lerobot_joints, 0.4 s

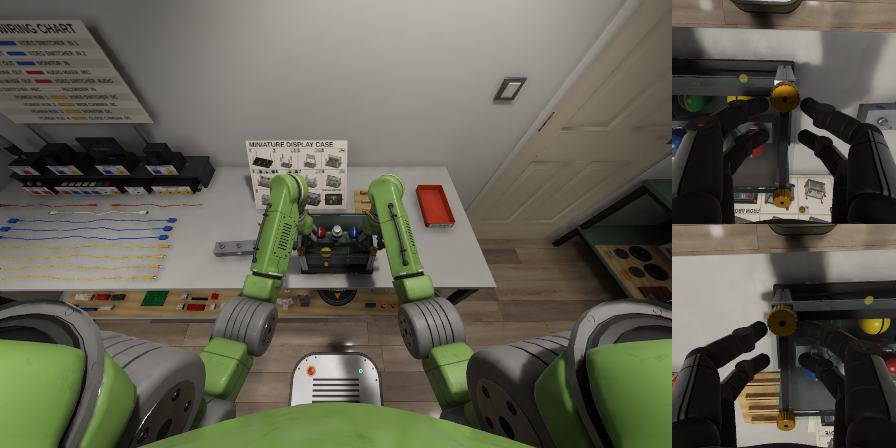R joints -10 -19 78 49 52 -138 -27, 486 -124 168, 1 0 -100, 0 100 0, 29, tips 19 -23 147, 18 22 147, -18 23 147, -18 -23 147. L joints -12 -15 71 55 123 144 45, 485 115 168, 0 0 -100, 0 100 0, 29, tips 18 23 147, 18 -23 146, -18 -23 147, -18 23 147. Torso joints 787. Base. Head 0 55. Camera 103 0 824, 57 0 -82, 0 -100 0
{"right_j1.pos": -10.3, "right_j2.pos": -18.7, "right_j3.pos": 78.0, "right_j4.pos": 48.8, "right_j5.pos": 52.3, "right_j6.pos": -137.7, "right_j7.pos": -27.5, "right_grip.pos": 23, "right_thumb_x.pos": 18.6, "right_thumb_y.pos": -22.8, "right_thumb_z.pos": 146.7, "right_index_x.pos": 18.4, "right_index_y.pos": 22.5, "right_index_z.pos": 146.5, "right_middle_x.pos": -18.4, "right_middle_y.pos": 22.6, "right_middle_z.pos": 146.7, "right_ring_x.pos": -18.4, "right_ring_y.pos": -23.0, "right_ring_z.pos": 146.7, "left_j1.pos": -11.5, "left_j2.pos": -15.1, "left_j3.pos": 70.6, "left_j4.pos": 55.2, "left_j5.pos": 123.0, "left_j6.pos": 144.1, "left_j7.pos": 44.6, "left_grip.pos": 23, "left_thumb_x.pos": 18.3, "left_thumb_y.pos": 22.8, "left_thumb_z.pos": 146.6, "left_index_x.pos": 18.4, "left_index_y.pos": -22.5, "left_index_z.pos": 146.4, "left_middle_x.pos": -18.4, "left_middle_y.pos": -22.8, "left_middle_z.pos": 146.8, "left_ring_x.pos": -18.4, "left_ring_y.pos": 23.0, "left_ring_z.pos": 146.6, "t1.pos": 787.5, "forward.pos": 0.0, "left.pos": 0.0, "turn_left.pos": 0.0, "pan.pos": 0.0, "tilt.pos": 55.0}

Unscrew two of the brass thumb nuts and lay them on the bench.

{"right_j1.pos": -10.3, "right_j2.pos": -18.4, "right_j3.pos": 77.6, "right_j4.pos": 48.8, "right_j5.pos": 52.0, "right_j6.pos": -137.4, "right_j7.pos": -27.7, "right_grip.pos": 23, "right_thumb_x.pos": 18.6, "right_thumb_y.pos": -22.6, "right_thumb_z.pos": 146.3, "right_index_x.pos": 18.4, "right_index_y.pos": 21.9, "right_index_z.pos": 146.4, "right_middle_x.pos": -18.4, "right_middle_y.pos": 22.1, "right_middle_z.pos": 146.5, "right_ring_x.pos": -18.4, "right_ring_y.pos": -22.9, "right_ring_z.pos": 146.8, "left_j1.pos": -11.5, "left_j2.pos": -14.4, "left_j3.pos": 70.0, "left_j4.pos": 55.0, "left_j5.pos": 123.3, "left_j6.pos": 143.7, "left_j7.pos": 44.8, "left_grip.pos": 23, "left_thumb_x.pos": 18.5, "left_thumb_y.pos": 22.1, "left_thumb_z.pos": 146.8, "left_index_x.pos": 18.4, "left_index_y.pos": -22.6, "left_index_z.pos": 146.2, "left_middle_x.pos": -18.4, "left_middle_y.pos": -22.6, "left_middle_z.pos": 146.2, "left_ring_x.pos": -18.4, "left_ring_y.pos": 22.9, "left_ring_z.pos": 146.7, "t1.pos": 787.5, "forward.pos": -0.2, "left.pos": 0.0, "turn_left.pos": 0.0, "pan.pos": -0.2, "tilt.pos": 55.0}
